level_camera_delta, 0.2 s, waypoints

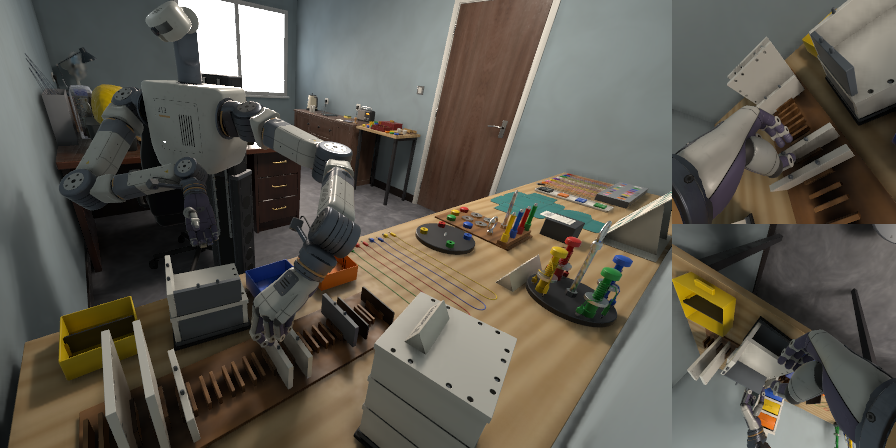R -323 393 677, 47 -1 -88, 0 100 -1, 27, tips 15 25 125, 21 68 126, 4 68 126, -12 68 122, -28 71 109. L -76 440 414, 0 100 0, 81 0 58, 16, tips 15 -31 124, 23 -62 125, 6 -62 125, -10 -40 66, -21 -39 59. Base. Camera 1314, 4 44 90, 100 -8 0

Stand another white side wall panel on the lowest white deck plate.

R500500500500500500501t499500500i501500500m500500500r500500500l500500500 L498516499500500500499t500500500i500501500m500500500r500500500l500500500 B500500500
